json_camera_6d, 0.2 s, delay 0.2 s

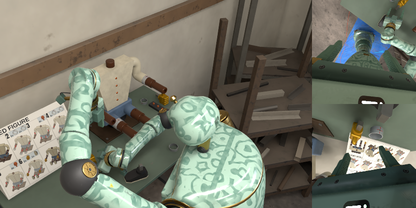R -273 255 1526, -64 16 75, -35 81 -47, 76. L -212 99 1097, -2 79 61, 41 -55 73, 110. Base. Camera 1268, 2 -79 -61
{"right": {"position": [-0.273, 0.255, 1.526], "rotation": [0.684, 0.560, 0.468, -0.347, 0.814, -0.466], "gripper": 0.076}, "left": {"position": [-0.212, 0.099, 1.097], "rotation": [-0.914, -0.265, 0.308, 0.406, -0.552, 0.728], "gripper": 0.110}, "base": [0.000, 0.000, 0.000]}

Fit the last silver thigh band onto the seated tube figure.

{"right": {"position": [-0.324, 0.285, 1.533], "rotation": [0.488, 0.857, 0.165, -0.688, 0.494, -0.531], "gripper": 0.076}, "left": {"position": [-0.212, 0.100, 1.097], "rotation": [-0.914, -0.265, 0.308, 0.405, -0.553, 0.728], "gripper": 0.110}, "base": [0.000, 0.000, 0.000]}
